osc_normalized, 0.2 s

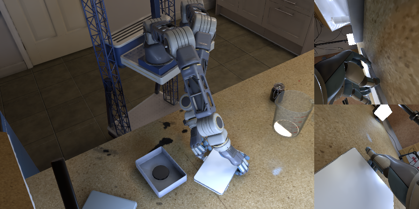R 822 -385 2, -6 -1 -100, 98 18 -6, 0, tips 54 80 67, 19 68 88, 4 71 93, -11 66 89. L 722 -413 17, 70 11 -71, -24 97 -8, 29, tips 13 -4 103, 18 -56 106, 6 -37 62, -8 -28 56. Camera 1105 -976 909, -56 49 -67, 71 70 -8

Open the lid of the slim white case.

[-0.004, 0.001, -0.003, 0.000, 0.000, 0.000, 1.00, 0.000, 0.000, 0.000, 0.000, 0.000, 0.000, 0.000, 0.000, 0.000, 0.000, 0.000, 0.000, 0.001, 0.000, 0.014, -0.029, -0.007, -0.027, 0.27, 0.000, 0.000, 0.000, 0.001, 0.010, -0.001, 0.000, 0.000, 0.000, 0.000, 0.000, 0.000]
